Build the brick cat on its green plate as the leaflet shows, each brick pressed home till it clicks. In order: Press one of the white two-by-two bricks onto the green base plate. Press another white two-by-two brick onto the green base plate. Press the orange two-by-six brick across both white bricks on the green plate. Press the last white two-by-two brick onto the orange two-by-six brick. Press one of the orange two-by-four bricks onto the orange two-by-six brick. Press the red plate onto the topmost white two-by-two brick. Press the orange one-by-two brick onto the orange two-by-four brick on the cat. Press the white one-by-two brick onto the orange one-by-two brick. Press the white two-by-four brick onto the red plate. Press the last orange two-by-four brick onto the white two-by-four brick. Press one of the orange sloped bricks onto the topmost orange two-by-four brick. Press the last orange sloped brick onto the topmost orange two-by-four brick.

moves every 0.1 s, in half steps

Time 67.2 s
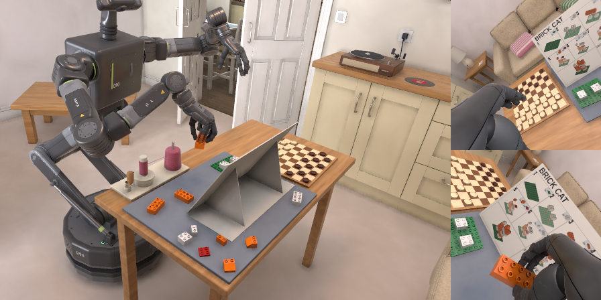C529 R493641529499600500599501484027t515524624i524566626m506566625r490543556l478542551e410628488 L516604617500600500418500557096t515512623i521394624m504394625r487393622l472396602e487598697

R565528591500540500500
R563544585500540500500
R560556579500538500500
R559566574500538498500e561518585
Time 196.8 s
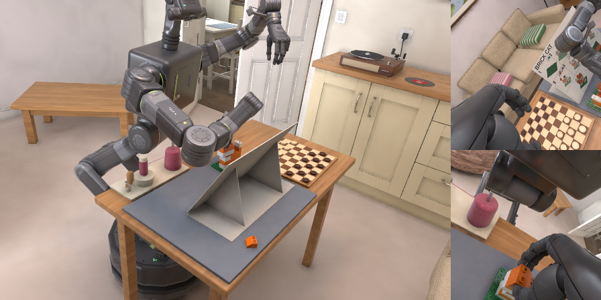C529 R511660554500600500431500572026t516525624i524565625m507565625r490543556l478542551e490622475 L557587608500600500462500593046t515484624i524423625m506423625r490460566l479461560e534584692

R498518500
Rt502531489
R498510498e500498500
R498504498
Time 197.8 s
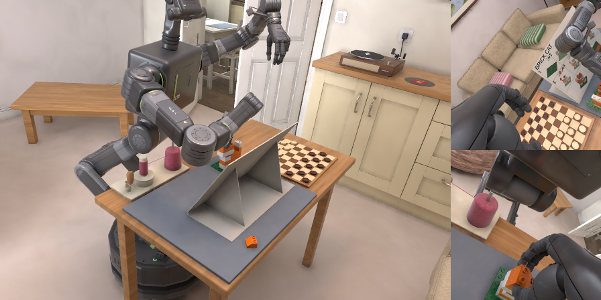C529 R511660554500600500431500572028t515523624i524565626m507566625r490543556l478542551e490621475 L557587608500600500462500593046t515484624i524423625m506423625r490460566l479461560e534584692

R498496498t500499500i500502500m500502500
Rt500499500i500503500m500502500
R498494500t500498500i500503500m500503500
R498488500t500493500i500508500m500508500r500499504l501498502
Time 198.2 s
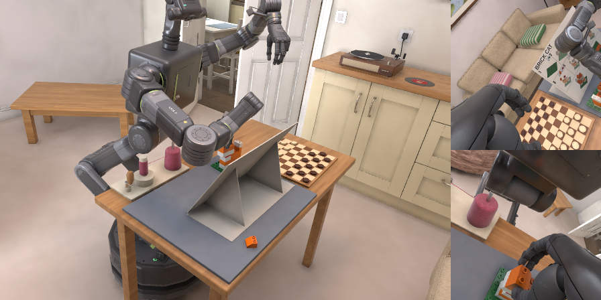C529 R511659554500600500431500572034t515521625i524569626m507569626r490543556l478542551e490621475 L557587608500600500462500593046t515484624i524423625m506423625r490460566l479461560e534584692

R498480498i499509500m500509500l500499502
R501460492500502500500t500496500r500498507l501498506
R507440481502504498500m499503500l500500504
R519422460503512496500r500500503l500499502
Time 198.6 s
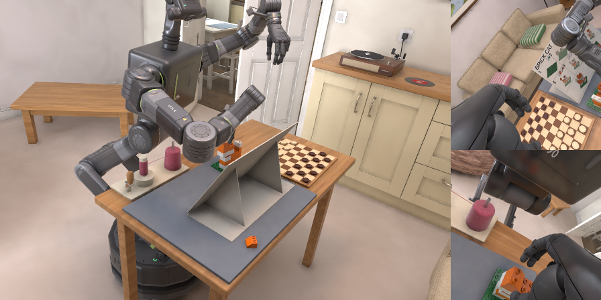C529 R512651552500600501432500573047t515516625i524577626m507577626r490541563l479540556e490618474 L557587608500600500462500593046t515484624i524423625m506423625r490460566l479461560e534584692

R530414439505518495500t500501500r500500502l500500502
R538414424505522495500r500500502e465452459
R543418415505524493500e461454461
R546428411505524493500r500500502l500500502e462460465
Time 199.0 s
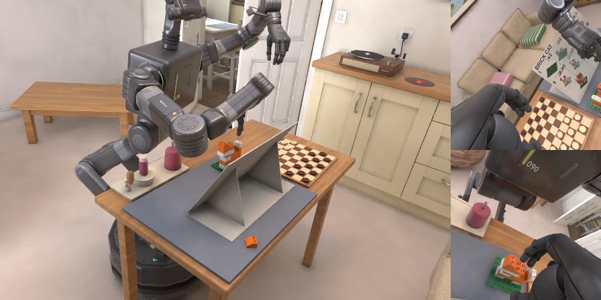C529 R519636539504600503442500581046t515516625i524577626m506577626r490541565l478540558e484609467 L557587608500600500462500593046t515484624i524423625m506423625r490460566l479461560e534584692

R548432408505526493500r500499501
R547438407505526493500
R549438406503528490500l501499501
R549444404503526490500
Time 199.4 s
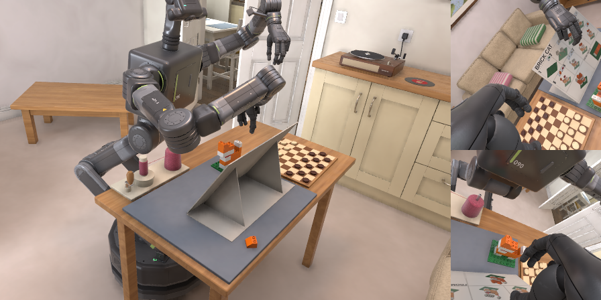C529 R529624521510599506458499591046t515517625i524577626m506577626r490540566l478539559e477603462 L557587608500600500462500593046t515484624i524423625m506423625r490460566l479461560e534584692

R549450402503524490500
R550458398501524490500e487472492
R552466396501522492500
R550480394501518494500
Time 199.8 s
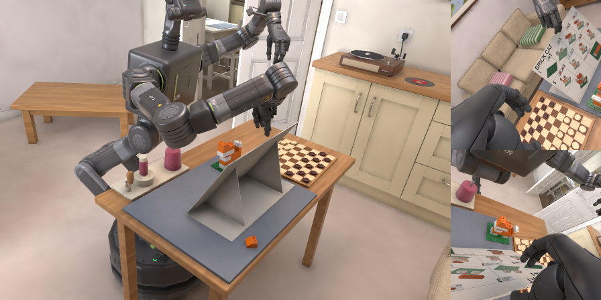C529 R540615501517598505473499596046t515517625i524577626m506577626r490540566l479539560e475598460 L557587608500600500462500593046t515484624i524423625m506423625r490460566l479461560e534584692

R548498393501516494500
R540524394499512494500
R529550399499508496500
R512574409
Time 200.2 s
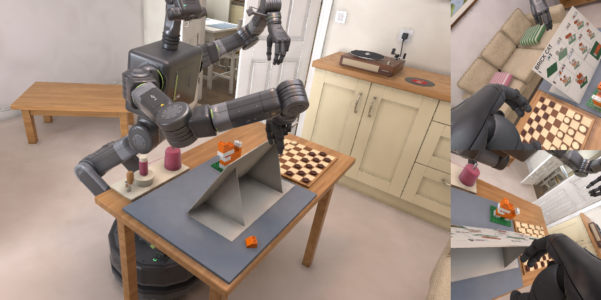C529 R549621478521598505482499598046t515517625i524577626m506577626r490540566l479539560e477598461 L557587608500600500462500593046t515484624i524423625m506423625r490460566l479461560e534584692

R497588419498502500500e489526494
R483598429e475532489
R474602438e472536486
R469604445
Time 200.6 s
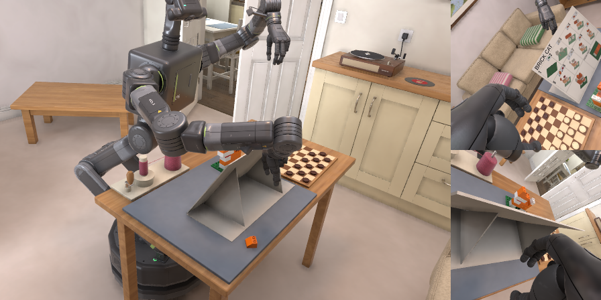C529 R547637466521598504482499598046t515517625i524577626m506577626r490540566l479539560e473605459 L557587608500600500462500593046t515484624i524423625m506423625r490460566l479461560e534584692

R466606449
R466606453
R466606455500502498500
R465610457500504498500
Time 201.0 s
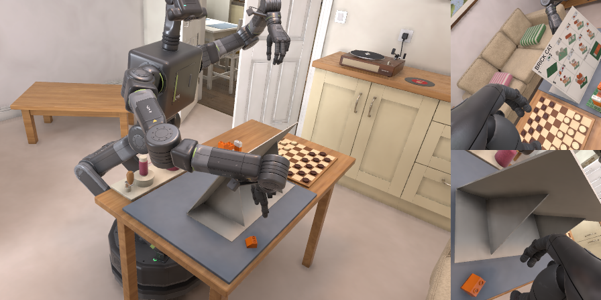C529 R539662455521598504483499598046t515517625i524577626m506577626r490540566l479539560e468613458 L557587608500600500462500593046t515484624i524423625m506423625r490460566l479461560e534584692

R469606462501508496500e478536499
R477586473501510496500
R486562484499512496500
R493534495
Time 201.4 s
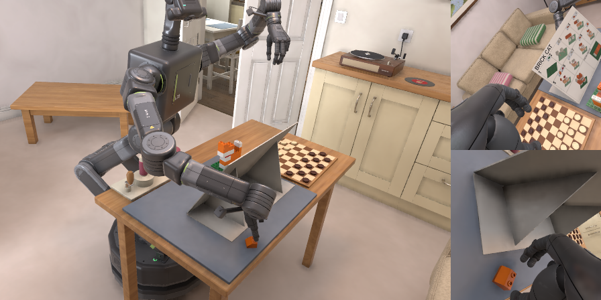C529 R536678450524597503489500599046t515517625i524577626m506577626r490540566l479539560e464620458 L557587608500600500462500593046t515484624i524423625m506423625r490460566l479461560e534584692

R496512499
hold
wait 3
R499496504
hold
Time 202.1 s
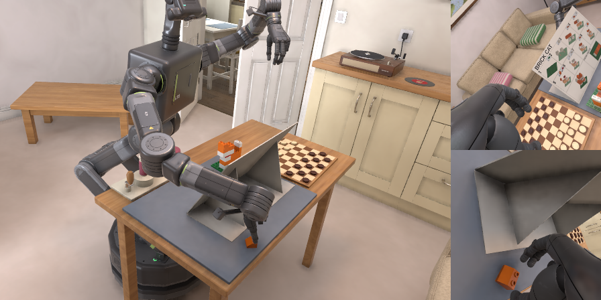C529 R536678450524597502490500599046t515517625i524577626m506577626r490540566l479539560e463621458 L557587608500600500462500593046t515484624i524423625m506423625r490460566l479461560e534584692

hold
hold
R498516500
R496534499502502500500
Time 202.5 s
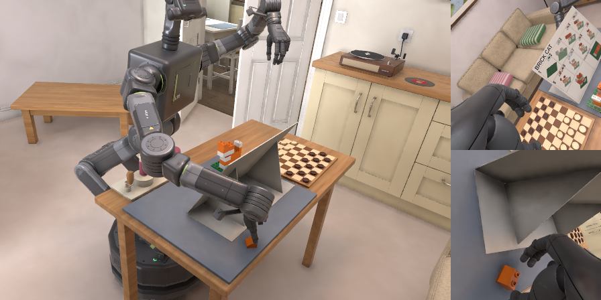C529 R536680450524597502490500599046t515517625i524577626m506577626r490540566l479539560e463621458 L557587608500600500462500593046t515484624i524423625m506423625r490460566l479461560e534584692

R496544501
R498538502
R500522502
R500508500
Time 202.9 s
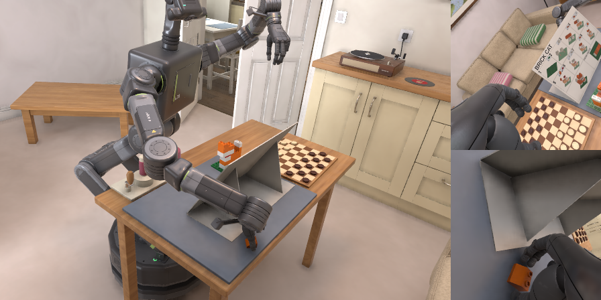C529 R535687450524597503490499600046t515517625i524577626m506577626r490540566l479539560e465624460 L557587608500600500462500593046t515484624i524423625m506423625r490460566l479461560e534584692

hold
hold
hold
Rt500505500i500494500m500494500
hold
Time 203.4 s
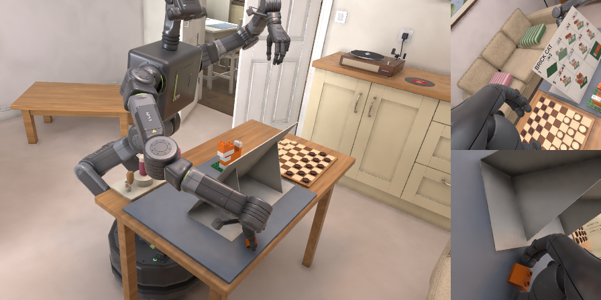C529 R535687450524597503490499600045t515517625i524577626m506576626r490540566l479539560e465624460 L557587608500600500462500593046t515484624i524423625m506423625r490460566l479461560e534584692

Rt500505500m500494500
Rt500505500i500494500m500494500
Ri500494500m500494500
Rt500505500i500493500m500494500
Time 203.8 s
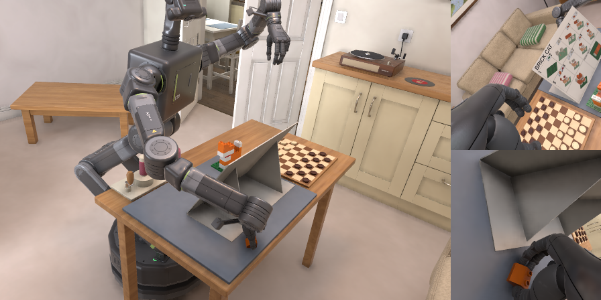C529 R536687450524597503490499600031t516523625i523570626m506568626r490540566l479539560e465624460 L557587608500600500462500593046t515484624i524423625m506423625r490460566l479461560e534584692

Rt499500500i500493500m500499500
Ri500493499m500500499
R498500500t500503499i500497499m500497499
Rt501510498i500497498m500495498l500500499
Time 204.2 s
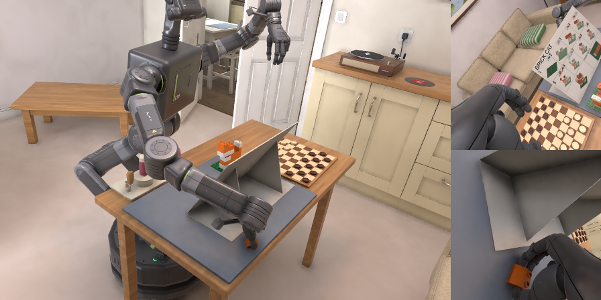C529 R536687450524597503490499600029t515522625i524566626m506567625r490540566l479539560e465624460 L557587608500600500462500593046t515484624i524423625m506423625r490460566l479461560e534584692

Rt502514497i499496499m500494498r500500497l500500497
Rt502515497i499494499m500494498l501500497
R498484502r500500497
R499458504498498498500m500493498r500500497l501501497
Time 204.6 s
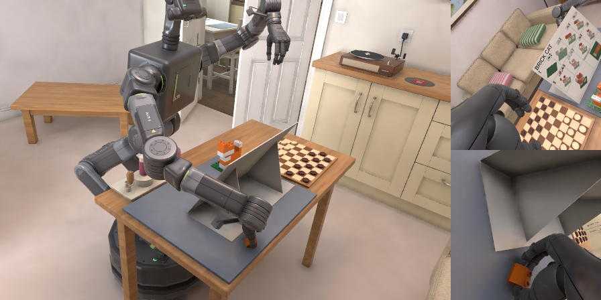C529 R535685450524597503490499600028t516524625i524566626m506566625r491540563l480539557e465624460 L557587608500600500462500593046t515484624i524423625m506423625r490460566l479461560e534584692

R505424509t501511497i500494498m500494498
R508398515500498500500t500509498i500495498m500495498r500500497
R513386526r500500497l500500498e498454488
R520384533t501510498i499496499l500500498e503454490
